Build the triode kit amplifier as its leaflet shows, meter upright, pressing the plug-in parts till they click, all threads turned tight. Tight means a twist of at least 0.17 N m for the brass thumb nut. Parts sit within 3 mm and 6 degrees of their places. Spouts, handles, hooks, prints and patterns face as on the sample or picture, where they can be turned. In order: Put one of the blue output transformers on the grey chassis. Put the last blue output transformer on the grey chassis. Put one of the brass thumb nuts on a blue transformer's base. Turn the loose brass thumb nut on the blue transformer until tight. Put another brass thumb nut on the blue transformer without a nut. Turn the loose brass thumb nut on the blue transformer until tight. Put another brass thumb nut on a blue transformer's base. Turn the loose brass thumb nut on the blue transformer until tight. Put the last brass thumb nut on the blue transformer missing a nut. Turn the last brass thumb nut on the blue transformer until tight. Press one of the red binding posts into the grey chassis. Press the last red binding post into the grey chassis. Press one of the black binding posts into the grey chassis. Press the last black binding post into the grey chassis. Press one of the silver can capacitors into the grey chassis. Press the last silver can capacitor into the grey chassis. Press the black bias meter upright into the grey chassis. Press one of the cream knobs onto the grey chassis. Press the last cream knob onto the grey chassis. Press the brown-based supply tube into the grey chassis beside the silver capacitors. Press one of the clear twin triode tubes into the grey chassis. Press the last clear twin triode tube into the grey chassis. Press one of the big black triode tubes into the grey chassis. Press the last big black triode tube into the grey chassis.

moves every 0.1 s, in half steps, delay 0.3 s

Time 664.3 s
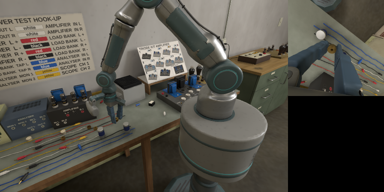C529 R455628405499600499432499427023e506486397

R590490567
R589490568
R589488568
R589488568
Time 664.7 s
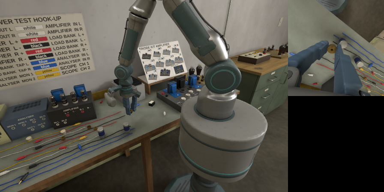C529 R476626421499600499431499427023e519478407

R590488567
R590488567
R589490568
R589490568
